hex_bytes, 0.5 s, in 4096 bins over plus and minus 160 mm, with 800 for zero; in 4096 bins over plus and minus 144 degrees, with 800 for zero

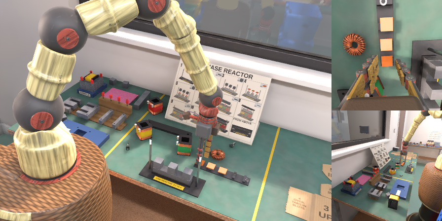R 187 830 927, 0 100 1, -42 1 -91, 42. Base. Camera 878, 3 56 83, 100 -6 0

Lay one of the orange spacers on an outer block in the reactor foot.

7FC80088E7FF7FF7FDB3C800800800
